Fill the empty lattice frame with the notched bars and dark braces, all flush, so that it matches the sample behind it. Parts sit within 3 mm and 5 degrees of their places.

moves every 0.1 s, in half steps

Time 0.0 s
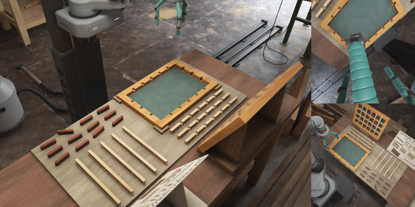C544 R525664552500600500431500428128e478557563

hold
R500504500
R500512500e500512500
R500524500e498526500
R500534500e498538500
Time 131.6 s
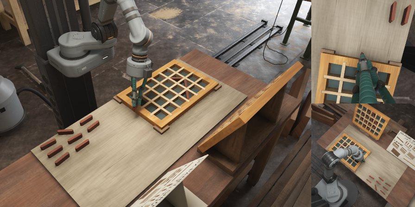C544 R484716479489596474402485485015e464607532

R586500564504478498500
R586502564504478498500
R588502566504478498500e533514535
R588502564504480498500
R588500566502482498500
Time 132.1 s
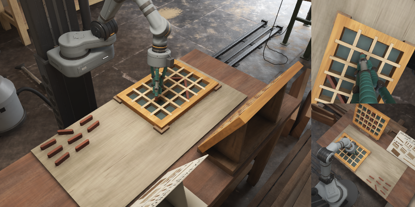C544 R510716498496597475408487464015e472609541

R586500564502482498500
R586502562504482498500
R578504557504486498500
R567508550502490498500
R547512536502492498500
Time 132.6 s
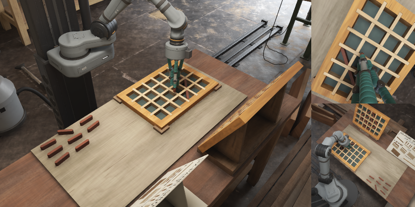C544 R530717514499597476413488452015e483614548

R532514525
R517512512
R506508503
R502504500
hold
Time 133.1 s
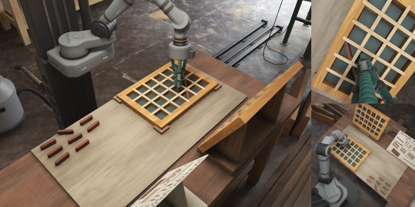C544 R533720516500597477414489451015e486616549

hold
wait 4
R500502500
R500506500
R500510498
R499508494
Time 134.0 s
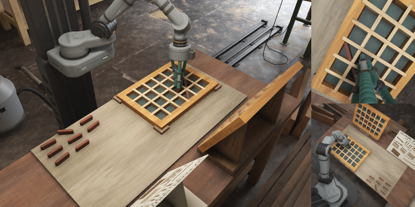C544 R533721516500597477414489451015e487617548

R499508494
R500508498
R500508502498498500500
R500508504494498501500
R500510504492500499500
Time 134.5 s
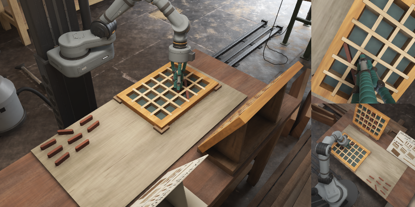C544 R533723516500597474414487451015e487618549

R500510504492500499500
R500510504492500501500
R500510502494500501500
R500510502496500500500
R500508500
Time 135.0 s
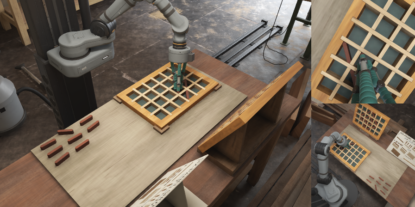C544 R533726517500595469414485452015e489619552

R500506500
hold
hold
hold
R498500500500500500514
R500500500500500500506
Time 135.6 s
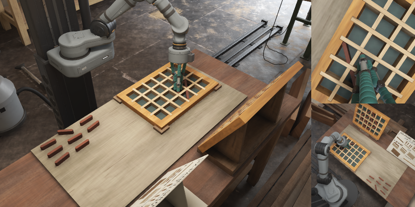C544 R533727516500595469414485452016e489620552

R500500500
hold
hold
hold
R500490500
R498480498
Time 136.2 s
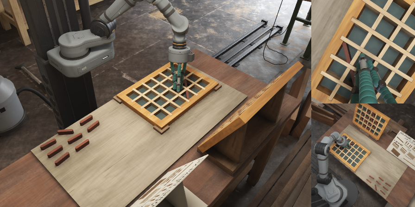C544 R533725516501595469414485452021e489619552

R483474490500504500500
R464474477500506500500
R438480461500510500500
R421488451500514500500
R411496444500516502500
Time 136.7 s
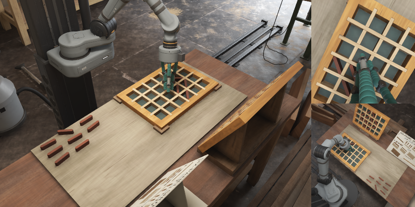C544 R519720507498595469410485459021e480613549

R406500442500518502500
R407500444500520502500
R407498444500522502500
R407500444500524502500
R406500442498524502500
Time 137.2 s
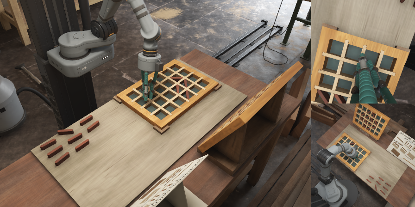C544 R493720492492595471404485478021e469608541

R406500442498522502500
R406500442500522502500
R406500442500524500500
R407500444498524500500
R407498444498522502500
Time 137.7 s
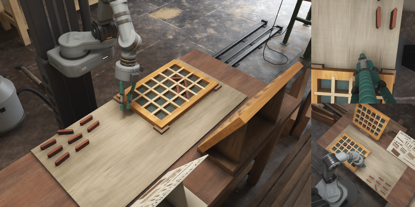C544 R468720476486595472401485498021e460606531

R406498442500520502500
R406500442500518502500e468504461
R409502444498518502500
R417502449498516502500
R430506454498512502500
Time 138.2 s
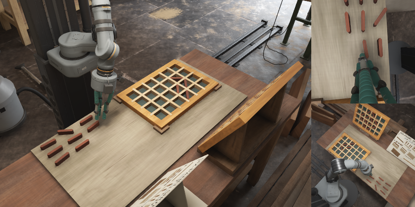C544 R446721463482595475402484513021e451607519

R447510467500508500500
R464512479
R481510488498502502500
R491508495
hold
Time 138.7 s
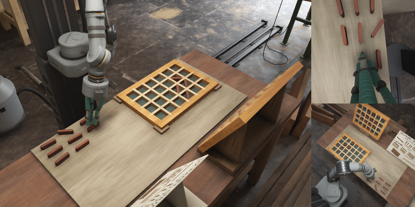C544 R437724457480595476403484517021e448609513

hold
hold
hold
hold
R500510500500500498500
R500518500
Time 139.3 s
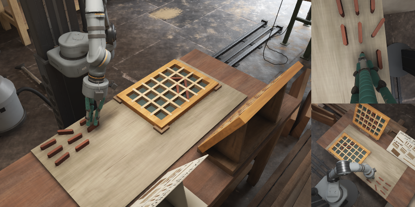C544 R437725457480595475403484517021e448609512

R500516500
R500510498
R500510500
R500510500
R500506500
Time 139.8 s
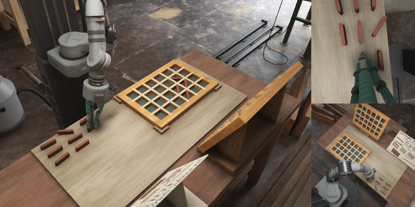C544 R437728457480595475403484517021e448611510

hold
hold
R500500500500500500488
hold
hold
hold
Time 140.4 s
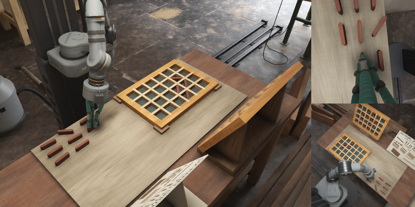C544 R437728457480595475403484517015e448611510

hold
hold
R500500500500500500504
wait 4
R500492500
R500480500
R500462500
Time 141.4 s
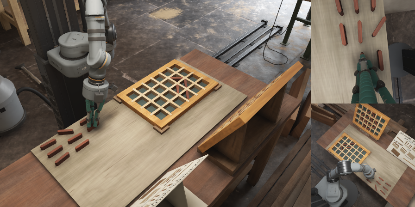C544 R437727457480595475403485517015e448610511

R500452502500502500500
R515458513502504500500
R533470527502508500500
R554480545500514500500
R570490558500518498500
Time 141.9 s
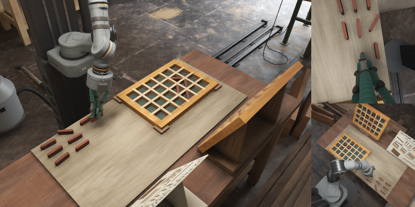C544 R444716463480595477404485523015e450606521

R578496567502520498500
R581500569504522498500
R583502569502526498500
R583502569502528498500
R583500571502528496500
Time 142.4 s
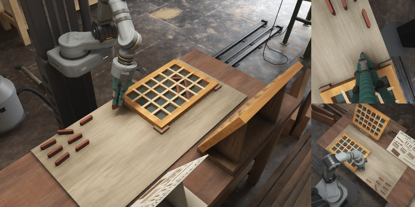C544 R466716481476595482411486544015e460606531

R581500569502528496500
R580502567504528496500
R583502569504528496500
R583502569502528496500
R583500569502528496500
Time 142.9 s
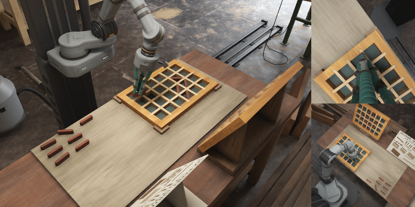C544 R485716498475596489424488564015e470609538

R583500569502526496500
R582502567502526496500
R583502569502524498500
R582502567502522498500
R574506560502518496500
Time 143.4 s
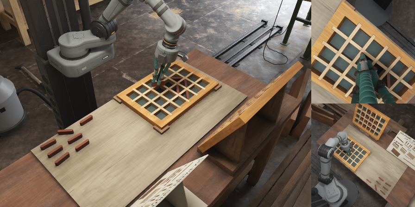C544 R508716517475597495441488580015e483615544

R563508550502514496500
R545510536502510496500
R530514523502506498500
R515512513
R506510503
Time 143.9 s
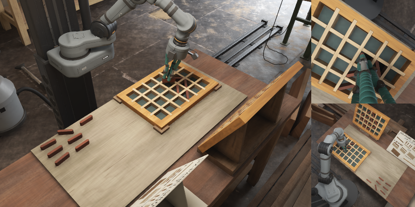C544 R521719528476597499450488586015e490620546

R502504500500500498500
hold
hold
hold
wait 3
R500504500
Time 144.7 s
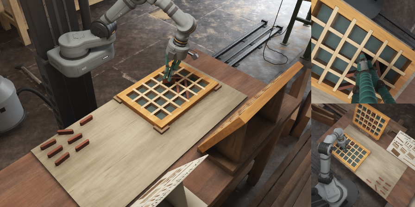C544 R521719529477597499450489586015e490620546

R498508498
R496510498
R494508501
R494506501
R498506500
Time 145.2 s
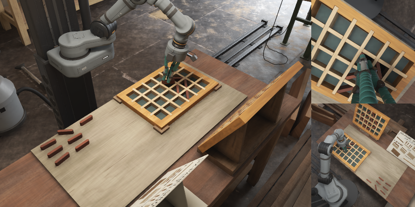C544 R520722528477597499450489586015e490621546

R500508500500500502500
R502510500499500506500
R504512500499500508500
R504512500501500508500
R502510500501500506500
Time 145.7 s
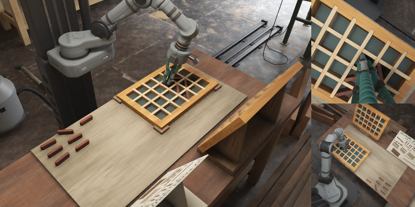C544 R521724528471596499451486586015e494624545

R502508500500500504500
R500510500500500504500
R500510500
R500508500
hold
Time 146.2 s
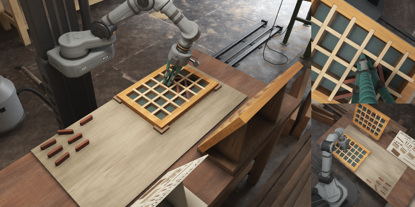C544 R521726528469595499451485586015e496627545

hold
hold
R500500500500500500515
R500500500500500500506
hold
hold
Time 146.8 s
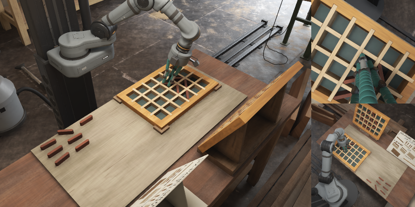C544 R521726528469595499451485586021e496627545

hold
hold
R500490500
R498480498
R483474488500496500500
R464474475500492500500
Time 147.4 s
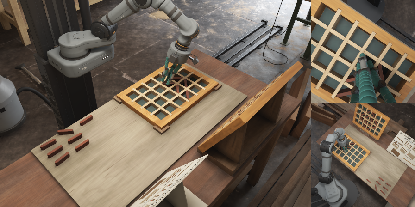C544 R518722527469595498449485585021e494624545

R440482461500488500500
R423488451500486500500e451470492
R413494444500482502500
R408498442498478502500
R408500440498476502500
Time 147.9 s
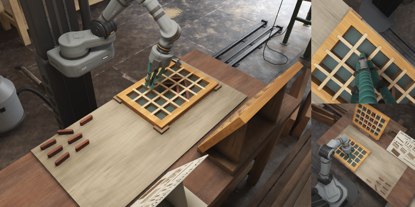C544 R497720513470595493436485576021e481615542

R408500440500476502500
R408498440500476502500
R410498440500476502500
R408500438498474502500
R408500440498474502500
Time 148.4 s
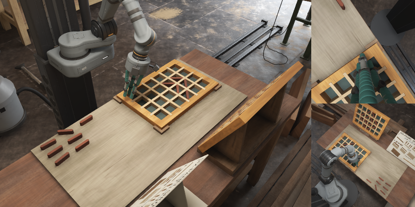C544 R475720498472595487422485560021e467609537

R410500440498474502500
R410500438500474502500
R408500440500476502500
R408498440498476500500
R408498440498478500500
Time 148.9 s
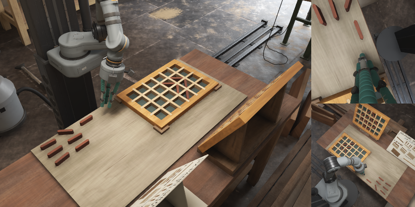C544 R448720480476595480409485538021e454605530

R410500440498480502500
R418504443498484502500
R431506452500488502500
R449508467500492502500
R466512477498494500500
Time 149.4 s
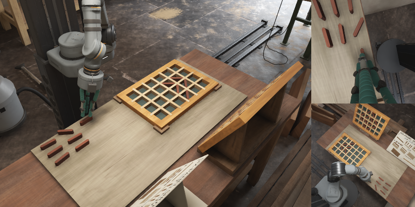C544 R429722467478595478405484527021e445605519

R481510488
R493508495
hold
hold
hold
hold
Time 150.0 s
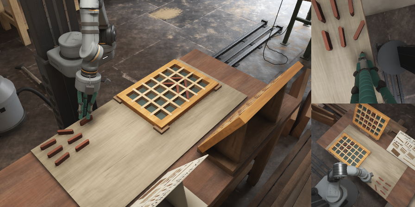C544 R428724466479595477405485526021e444606517

hold
R498508500500500502500
R498516500
R500520500
R500518500
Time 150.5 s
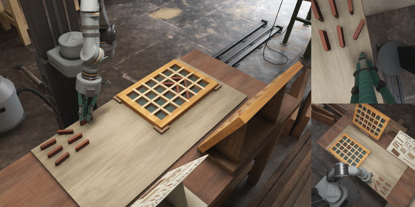C544 R428727466478595477405484526021e444608515

R500510500
R500502500500500500500
hold
R500500500500500500488
hold
hold
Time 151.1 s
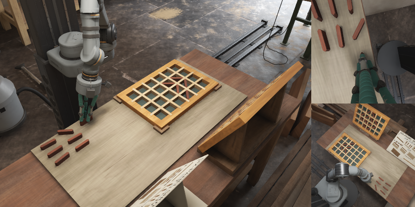C544 R428728466478595477405484526016e444609515

hold
hold
hold
R500502500500500500504
hold
R500500500
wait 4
R500490500
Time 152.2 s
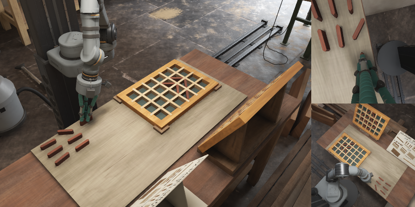C544 R428728466478595477405484526015e444609515

R500478500
R498462498
R500454502
R515460515502504500500
R533470529502508500500
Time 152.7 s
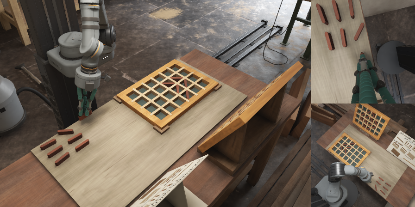C544 R429719467478595477405484527015e445604521

R552482545502512500500
R568490560502516498500
R576496567502518498500
R581500571502520498500
R581502573502524498500
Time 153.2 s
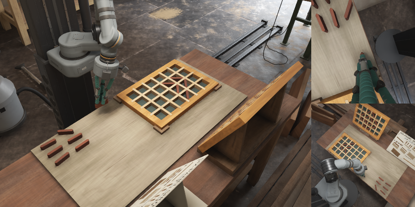C544 R447716483475595481410485541015e451603534

R581502571502524496500
R581502571502524496500
R581502573504526496500
R583500571504526496500
R583500571502526496500
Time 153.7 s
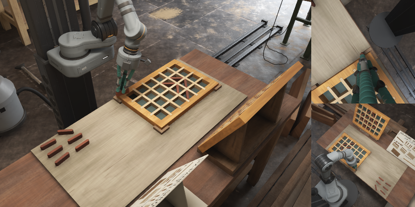C544 R468716503474596488422486561015e460604542

R583502571502526496500
R583502571502526496500
R583502571504526496500
R583502571502524496500
R583502569502522496500
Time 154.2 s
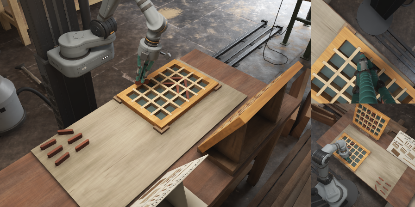C544 R490716522474596495438487577015e470608549

R580502567502520496500
R572506562502518496500
R561508553502514496500
R548512538502508498500
R532514523502504498500
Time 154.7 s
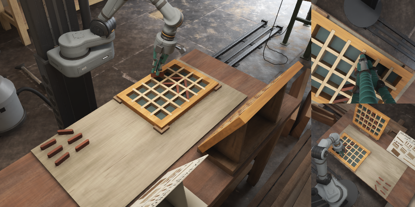C544 R507717538475597499449488585015e480613554

R517514510
R506508503
R502504500
R500502500500502500500
hold
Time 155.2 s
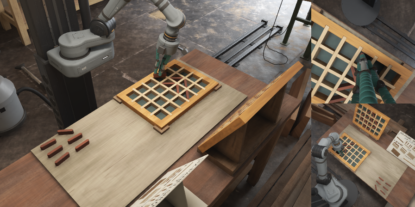C544 R510719540476597500450488586015e482614554

hold
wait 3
R500502498
R500506498500498500500e502508504
R500510498
R496508500
